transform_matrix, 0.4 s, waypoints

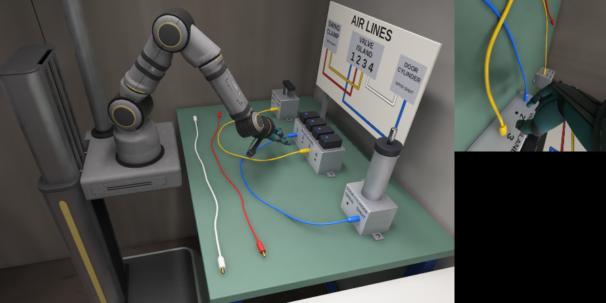R 529 -26 79, 82 -10 -57, 7 99 -9, 18, tips 13 18 104, 13 60 105, 6 36 62. Base. Camera 154 -848 655, 17 80 -58, 98 -21 0
matrix: -0.572 0.065 0.818 0.529 -0.036 0.994 -0.104 -0.026 -0.819 -0.089 -0.566 0.079; gripper: 0.018; thumb: 0.013 0.018 0.104; index: 0.013 0.060 0.105; middle: 0.006 0.036 0.062
base: 0.000 0.000 0.000

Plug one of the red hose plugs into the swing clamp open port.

matrix: -0.698 0.313 0.644 0.487 0.361 0.930 -0.060 0.032 -0.618 0.191 -0.763 0.101; thumb: 0.013 0.018 0.105
